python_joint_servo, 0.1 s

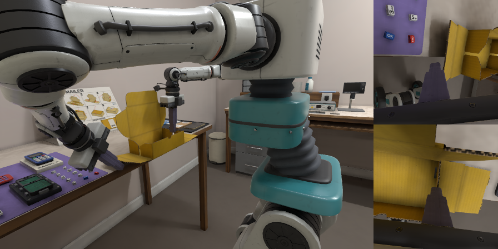R joints 82 21 -89 89 -101 87 -115, 489 -66 61, 6 0 -100, 5 -100 0, 0. L joints 76 75 -101 97 -51 48 -163, 441 276 23, 16 -65 -74, 28 -69 67, 0. Torso joints 345. Base. Camera -99 615 300, 58 -78 -23, -81 -59 -4
right.servo_j([1.430, 0.375, -1.546, 1.557, -1.756, 1.521, -2.005])
right.gripper.move(0.000)
left.servo_j([1.318, 1.307, -1.765, 1.688, -0.887, 0.830, -2.844])
left.gripper.move(0.000)
torso.move(0.345)
base.move(0.000, 0.000, 0.000)

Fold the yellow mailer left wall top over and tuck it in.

right.servo_j([1.411, 0.372, -1.557, 1.539, -1.762, 1.503, -2.015])
left.servo_j([1.376, 1.304, -1.733, 1.735, -0.927, 0.871, -2.751])
torso.move(0.344)
